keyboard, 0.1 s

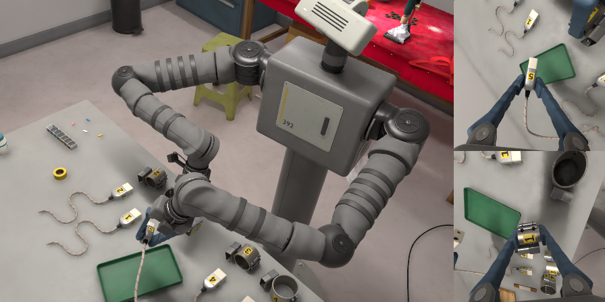R -29 1062 826, -12 97 -19, 54 23 81, 38. L -122 984 694, -47 87 14, 85 49 -18, 21. Camera 1956, 6 69 72, 100 -8 0

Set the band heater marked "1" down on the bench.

R> d12 f6 w3 i1 e3 l2 x38 L> x20
